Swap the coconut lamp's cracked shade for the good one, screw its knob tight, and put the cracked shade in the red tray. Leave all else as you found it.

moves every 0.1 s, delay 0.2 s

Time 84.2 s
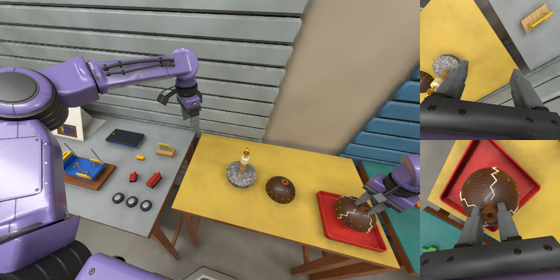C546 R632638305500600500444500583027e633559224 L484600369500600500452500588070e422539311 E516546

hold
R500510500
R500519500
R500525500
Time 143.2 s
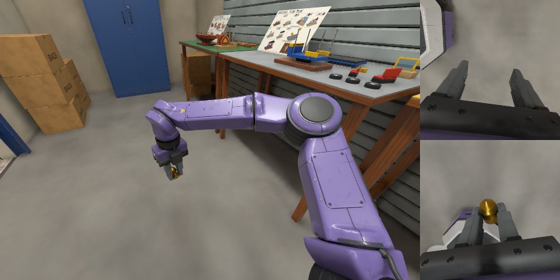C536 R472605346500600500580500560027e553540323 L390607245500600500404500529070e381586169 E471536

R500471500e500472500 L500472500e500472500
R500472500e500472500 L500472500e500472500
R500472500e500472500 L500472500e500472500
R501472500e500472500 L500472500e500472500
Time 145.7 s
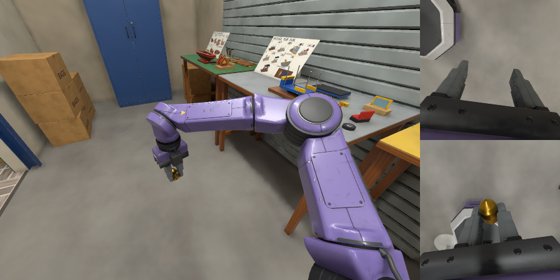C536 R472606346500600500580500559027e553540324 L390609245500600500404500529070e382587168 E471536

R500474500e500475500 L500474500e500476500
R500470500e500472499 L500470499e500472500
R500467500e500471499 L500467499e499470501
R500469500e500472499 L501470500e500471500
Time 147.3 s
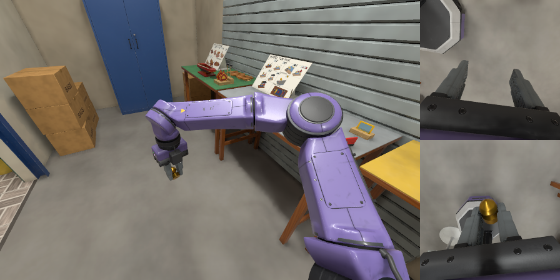C536 R472605346500600500580500559027e552540323 L390607245500600500404500529070e381586169 E471536

R500473499e500473500 L500473500e500474500
R500472500e500473500 L500472499e500473500
R500473500e500473500 L500473499e500473499
R500472500e500473500 L500473500e500473500
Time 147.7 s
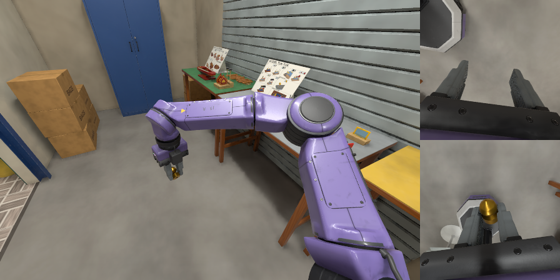C536 R472605345500600500580500560027e553540323 L390607245500600500404500529070e381586169 E471536

R500473500e500473500 L500474500e500473500
R500472500e500473500 L500473500e500473500
R500472500e500473500 L500473500e500473500
R500472500e500473500 L500472500e500473500
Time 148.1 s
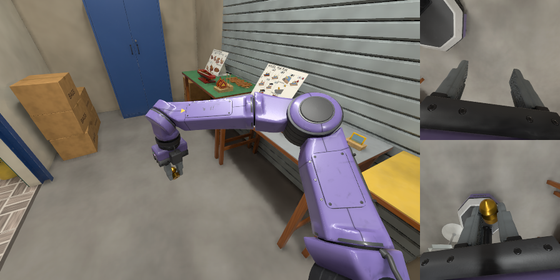C536 R472605346500600500580500559027e553540323 L390607245500600500404500529070e382586169 E471536

R500473500e500473500 L501473500e500473500
R501474500e500473500 L501474500e500474500
R501474500e500473500 L500474500e500474500
R500473500e500473500 L500473500e500474500
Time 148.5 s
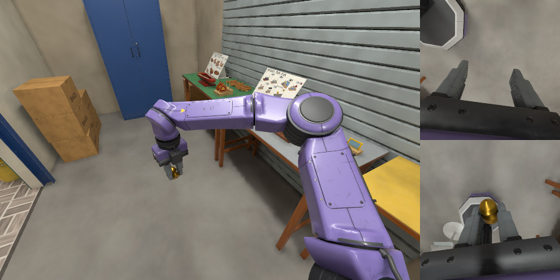C536 R472605346500600500580500559027e553540323 L390607245500600500404500529070e382586169 E471536

R500472500e500473500 L500473500e500473500
R500472500e500473500 L500473499e500473500
R500472499e500473500 L500473499e500473500
R500474499e500473500 L500474500e500473499
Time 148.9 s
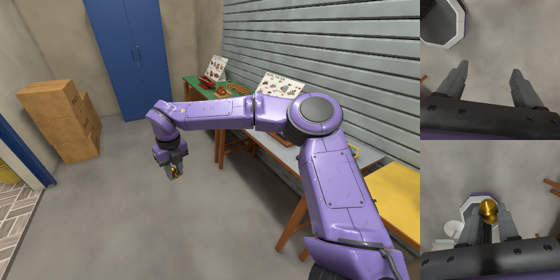C536 R472605346500600500580500559027e553540323 L390608245500600500404500529070e382586169 E471536

R500477500e500474501 L500477500e501475499
R500482500e500477501 L500481500e501479499
R500486500e500483501 L500486500e501485499
R500491500 L501491500e500491500
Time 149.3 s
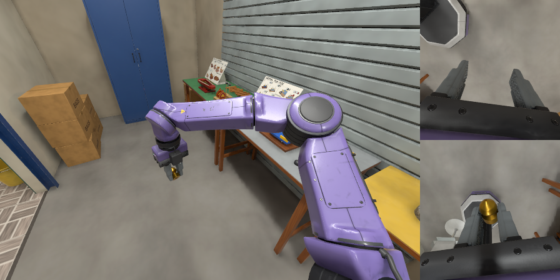C536 R472606346500600500580500560027e552540324 L390609245500600500404500529070e382587168 E471536

Le500494499
L500498500
hold
hold
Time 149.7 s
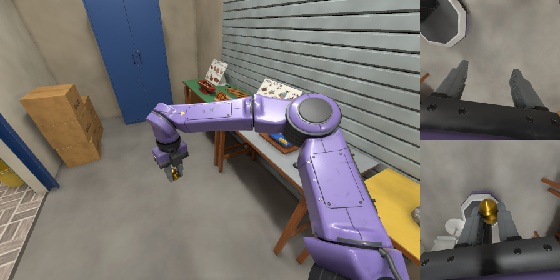C536 R472606346500600500580500560027e553541324 L390609245500600500404500529070e382587168 E471536

hold
B500500498
B500500494
B500500487
B500500479
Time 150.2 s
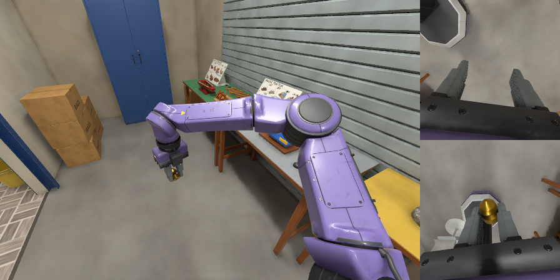C536 R472606346500600500580500560027e553541324 L390609245500600500404500529070e382587169 E471536

R502500500 L501499501 B500500472
B500500465
B500500459
R501499500 B500500452
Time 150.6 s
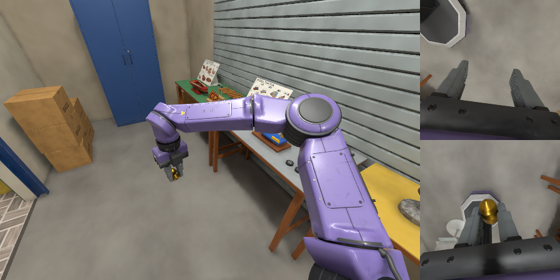C536 R472606346500600500580500559027e554541323 L390609245500600500404500529070e381587170 E471536

B500500446
L501500501 B500500440
B500500435
B500500431
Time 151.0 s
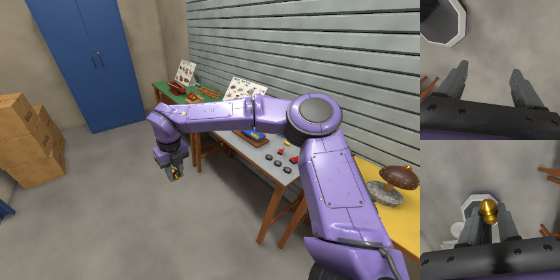C536 R473606346500600500580500559027e555541323 L390609245500600500404500529070e381587171 E471536

R501499500 B500500427
R501499500 B500500423
B500500419
B500500416
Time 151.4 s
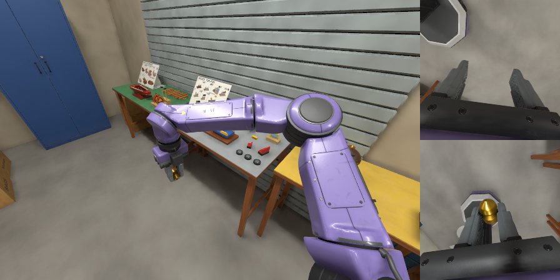C536 R473606346500600500580500559027e556541322 L390609246500600500404500529070e380586172 E471536

B500500414
R501500500 B500500413
B500500413
B500500413
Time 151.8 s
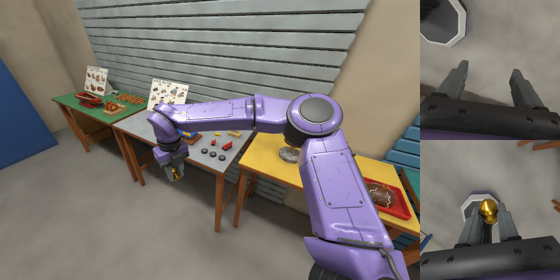C536 R473606346500600500580500559027e553541324 L390609246500600500404500529070e382586168 E471536

B499500413
B499500414
B500500415
B500500418
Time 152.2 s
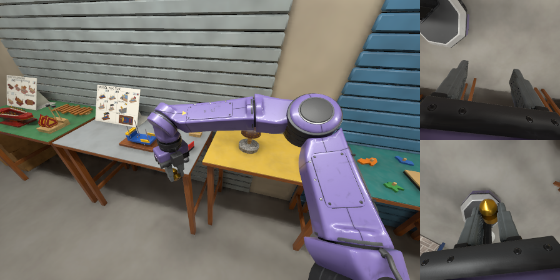C536 R473607346500600500580500559027e557541322 L390609245500600500404500529070e380586172 E471536

R500499500 B500500421
B500500425
B500500429
B500500434
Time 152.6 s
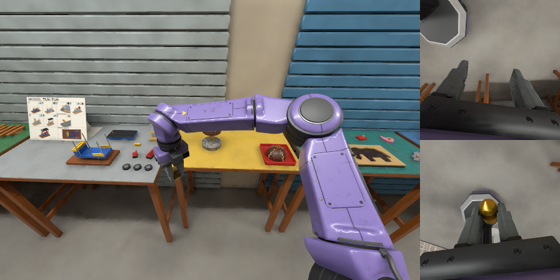C536 R473607346500600500580500559027e556541322 L390609245500600500404500529070e380586172 E471536

B500500439
R499499499 B500500445
B500500451
B500500457
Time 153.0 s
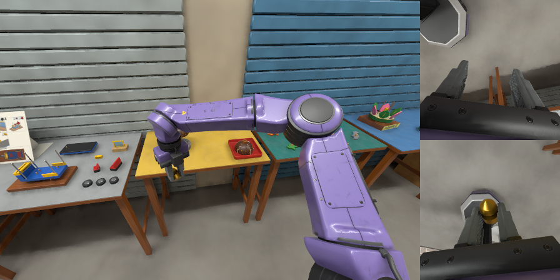C536 R473606346500600500580500559027e555541323 L390609245500600500404500529070e381586171 E471536

B500500463
L500500499 B500500470
R499500500 B500500478
B500500485
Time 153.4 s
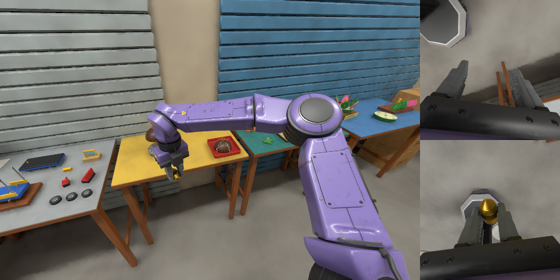C536 R473606346500600500580500559027e554541323 L390609246500600500404500529070e381586170 E471536

L499500498 B500500492
R499499499 B502500498
B509500500
B518500501
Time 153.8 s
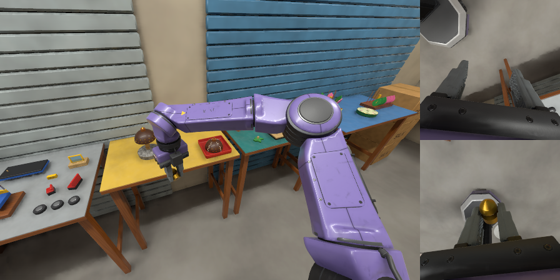C536 R472606346500600500580500560027e553541324 L390609245500600500404500529070e382587168 E471536

B527500501
B536500501
B544500501
B551500501
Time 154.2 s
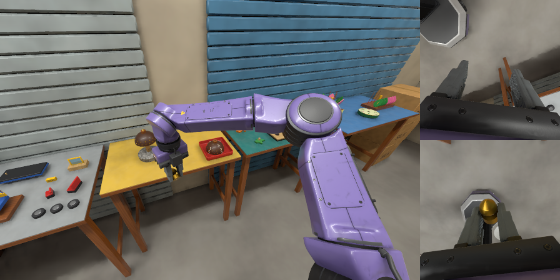C536 R472606346500600501580500560027e551541326 L390609245500600500404500529070e381587171 E471536

B557500500
B563500500
B567500500
B570500500
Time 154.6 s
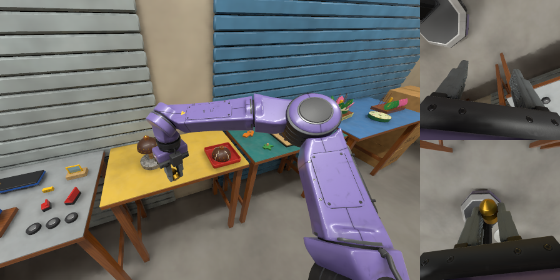C536 R472606346500600500580500559027e551541327 L390609245500600500404500529070e380587172 E471536

B572500500
B573500500
B572500500
B570500500
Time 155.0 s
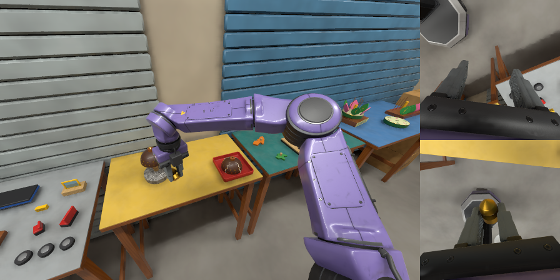C536 R472606346500600500580500559027e553541324 L390609245500600500404500529070e382587168 E471536

B567500500
B563500500
B558500500
B552500500
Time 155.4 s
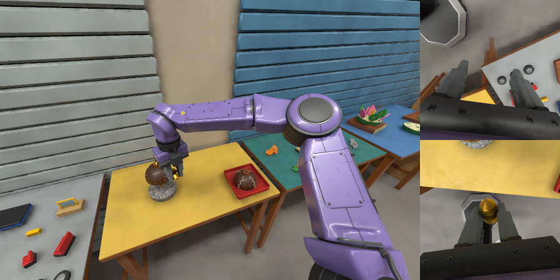C536 R472606345500600500580500559027e553541323 L390609245500600500404500529070e382587168 E471536

B545500500
B537500500
B528500500
B519500500
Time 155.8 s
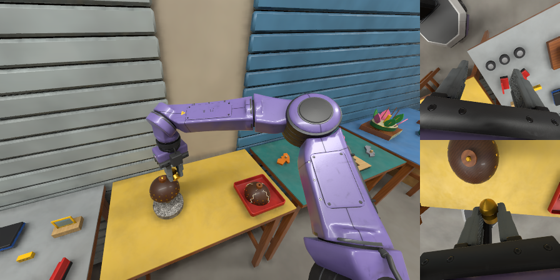C536 R472607345500600500580500559027e552540325 L390609245500600500404500529070e381587169 E471536

B510500500
hold
hold
hold
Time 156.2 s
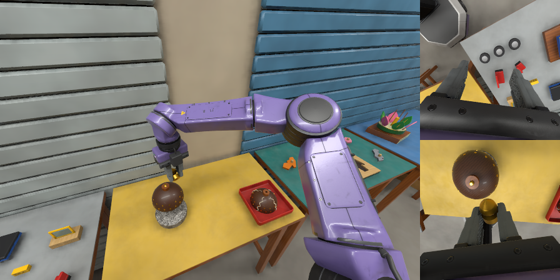C536 R472607345500600500580500559027e553541323 L390609245500600500404500529070e382587168 E471536

hold
hold
R498501502505500504500
R496501502510500508500
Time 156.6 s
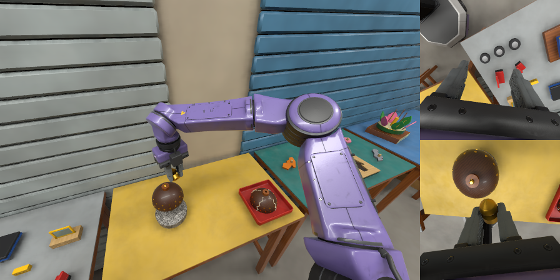C536 R472606346500600500580500560027e553541324 L390609245500600500404500529070e382587168 E471536

R495501502515500512500
R494501503518500513500
R493502504519500514500
R493502505520500515500
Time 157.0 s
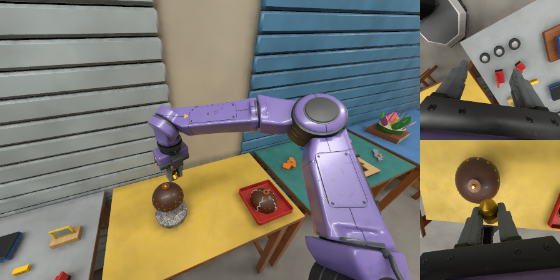C536 R471607346493599509580500559027e556541324 L390609245500600500404500529070e382587168 E471536

R493501504520500515500
R493500504520500515500
R493500503519500515500
R493501503519499515500
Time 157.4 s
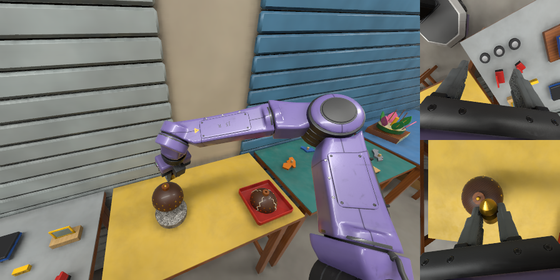C536 R469608348475591534581500559027e565541323 L390609245500600500404500529070e382587168 E471536

R492502503519499514500
R492501502519500514500
R492502502519500515500
R491503501520500515500
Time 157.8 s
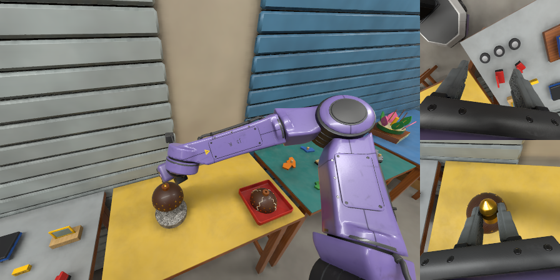C536 R466608349463578551580500559027e567541323 L390609245500600500404500529070e382587168 E471536

R490506502520500515500
R489508501518500514500
R488511499513499510500
R489513498
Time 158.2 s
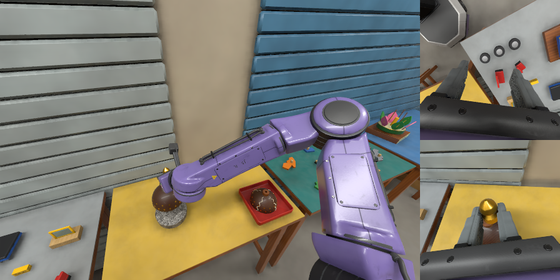C536 R463610350451554568581500559027e564544325 L390609245500600500404500529070e382587168 E471536

hold
R497505500
hold
hold
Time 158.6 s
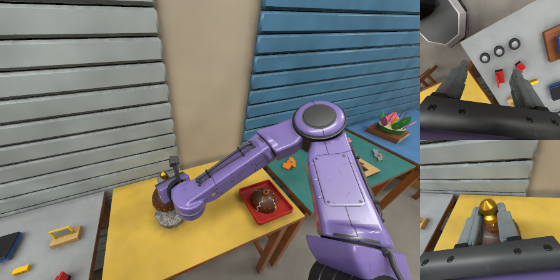C536 R460613350447545572580500560027e560546326 L390609245500600500404500529070e382587168 E471536

hold
hold
R500505499
R500511498
R500514498
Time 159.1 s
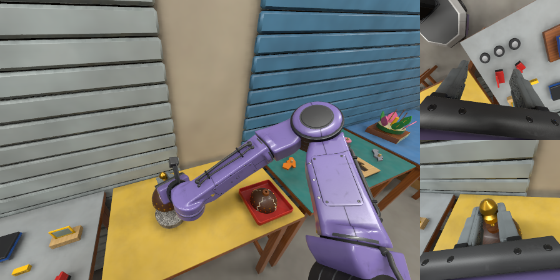C536 R460614350447545572580500560027e559546327 L390609245500600500404500529070e382587168 E471536

R500512499
R500510500
R500508500
R501506500
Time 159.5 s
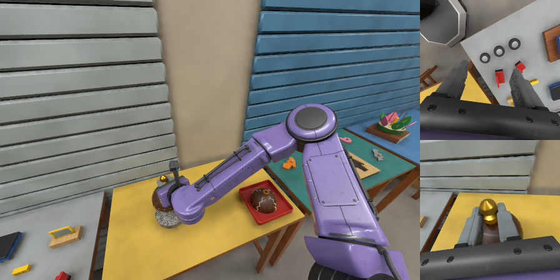C536 R460618350447545572580500560027e557548328 L390609245500600500404500529070e382587168 E471536

hold
hold
hold
R500502500500500500523
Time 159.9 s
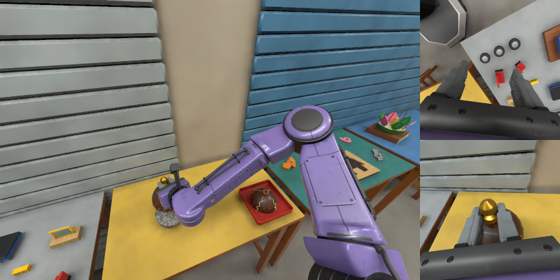C536 R460619350446544572580500560027e557549328 L390609245500600500404500529070e382587168 E471536

hold
hold
hold
R503496496
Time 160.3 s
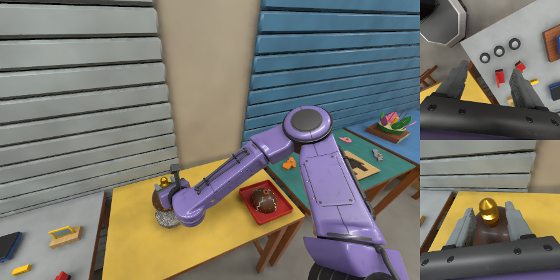C536 R460620350447544572580500560050e557549328 L390609245500600500404500529070e382587168 E471536

R508489490
R514478482499499499506
R519468473497496497500
R517467474492489492509
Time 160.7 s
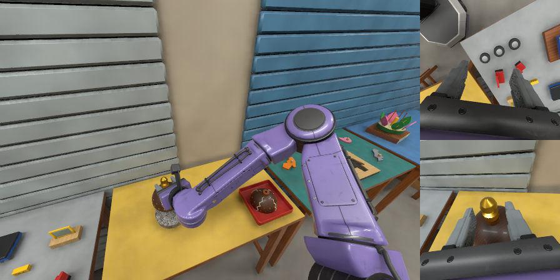C536 R462617347446545572580500560050e559547327 L390609245500600500404500529070e382587168 E471536

R510474481487480486500
R501482492483472481504e546502488
R495487498482468479500e529506493
R492488502482467478503e510505499
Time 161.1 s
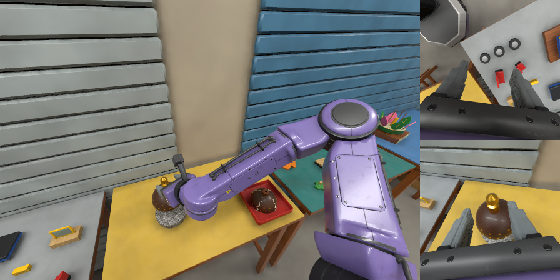C536 R466608340443560555568497573063e574543322 L390609245500600500404500529070e382587169 E471536

R491488504484466475500
R492488504487464474500
R493489502491461474500
R495492502494458476503
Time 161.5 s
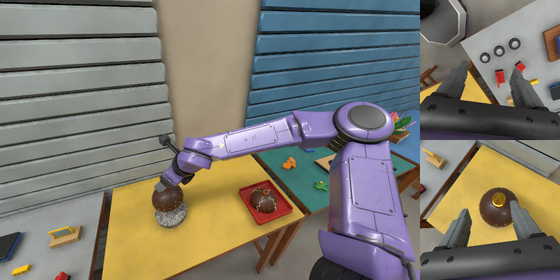C536 R464605342449584521535498594066e574543322 L390609245500600500404500529070e382587168 E471536

R496494502497456479500
R498496503500455482500
R498498504502454486500
R499499505504454488500
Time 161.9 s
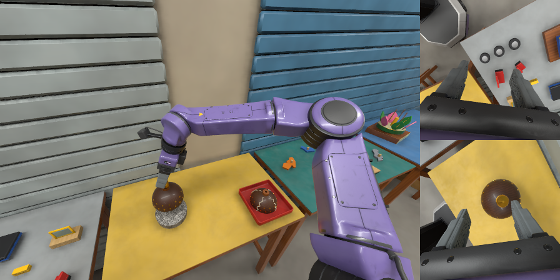C536 R463603342469595496487499599069e561542324 L390609245500600500404500529070e382587168 E471536

R499501505505453490500
R499501506506453492500
R498502506506453493500
R498502506507453495500
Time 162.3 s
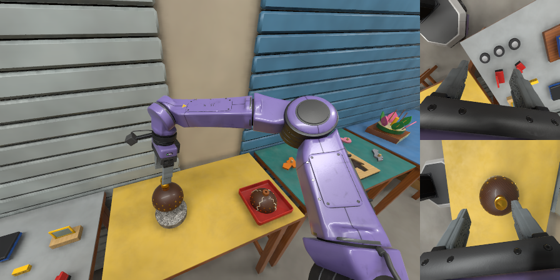C536 R462602344486598489437500578069e550542325 L390609245500600500404500529070e382587168 E471536

R498502506507453496500
R498502507507453497500
R498502507506453498500
R497503507506455499500
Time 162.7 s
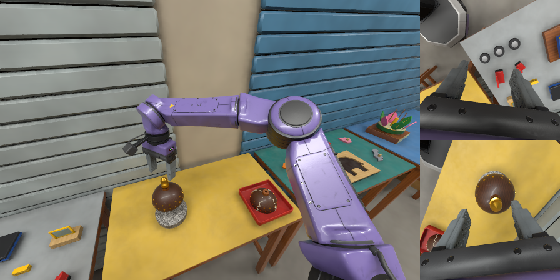C536 R462603346496600492406499534069e543542324 L390609245500600500404500529070e382587168 E471536

R497503506506460499500
R497502505505467500500
R498501503504476500500
R499501502502484501500
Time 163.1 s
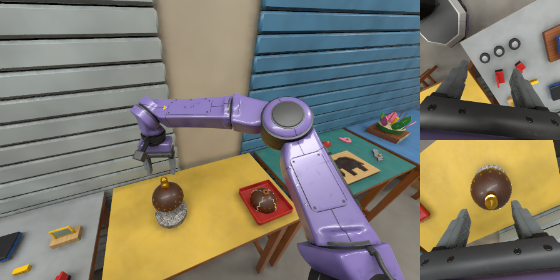C536 R461604348500600498401500487069e540542323 L390609245500600500404500529070e382587168 E471536

R500501501501491500500
hold
hold
hold
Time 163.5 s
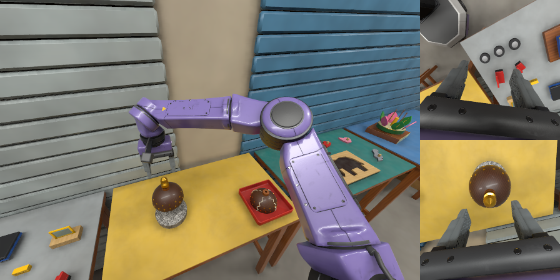C536 R460604349500600500404500472069e540542323 L390609245500600500404500529070e382587168 E471536

R500509500500500500491
R500519500500500501480
R500529500
R500532500500500500497
R500530500
